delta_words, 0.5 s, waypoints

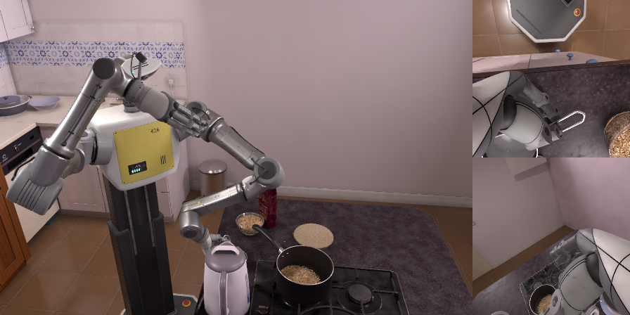R -134 397 1015, 61 62 49, 58 7 -81, 104, tips 9 -10 133, 25 112 135, 7 113 135, -11 113 131. L -54 1033 1244, 84 33 43, 33 -94 8, 0, tips 17 -42 134, 25 -56 136, 6 -58 135, -11 -58 132. Camera 1084, -1 46 89, 100 2 0

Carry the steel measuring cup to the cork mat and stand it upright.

R right 0 tipaway 0 L up 6 tipnear 3 cw 1 tipright 5t502481492i497513495m500507497r500502498
